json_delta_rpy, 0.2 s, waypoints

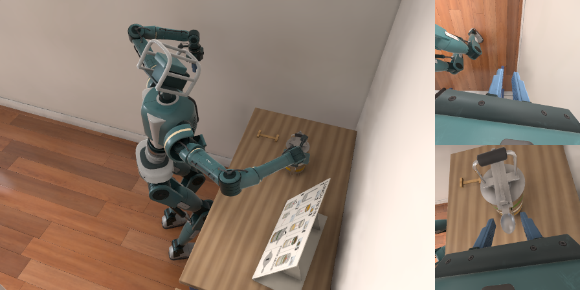R 526 -358 169, 34 52 -78, 84 -54 0, 52. L 267 430 170, 0 0 -100, 75 66 0, 20. Base. Camera -143 -1362 1527, 19 65 -74, 96 -30 -1

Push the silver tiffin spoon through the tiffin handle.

{"right": {"position": {"x": -3.2, "y": -5.3, "z": 7.9}, "rotation": {"roll": 0.1, "pitch": -0.1, "yaw": 0.1}}}
